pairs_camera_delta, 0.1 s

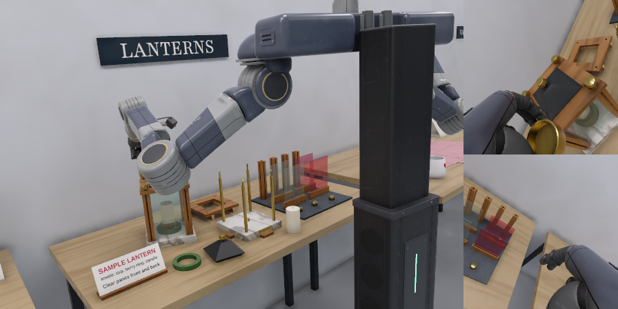R 560 -204 1419, 8 97 23, -49 -16 86, 96, tips 15 -12 123, 24 105 124, 6 106 125, -10 40 66, -22 39 59. L -266 53 1200, -3 97 23, 5 23 -97, 48, tips 16 -14 124, 24 -78 125, 7 -77 125, -10 -42 56, -22 -42 51. Base. Camera 591, -8 -97 -23

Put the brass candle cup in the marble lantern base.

R: position x=+0 y=+0 z=+0 thumb thumb_x=+0 thumb_y=+0 thumb_z=+0 index index_x=-1 index_y=+0 index_z=+0 middle middle_x=+0 middle_y=+0 middle_z=+0 ring ring_x=+0 ring_y=+0 ring_z=+0 little little_x=+0 little_y=+0 little_z=+0 | L: position x=+47 y=-6 z=+21 rotation rx=+0.8 ry=+8.6 rz=+1.5 grip=-15 thumb thumb_x=+1 thumb_y=-14 thumb_z=-2 index index_x=-1 index_y=+7 index_z=-1 middle middle_x=+0 middle_y=+8 middle_z=-2 ring ring_x=+0 ring_y=+1 ring_z=+1 little little_x=+0 little_y=+0 little_z=+0 | base forward=+0 left=+0 turn_left=+0.0
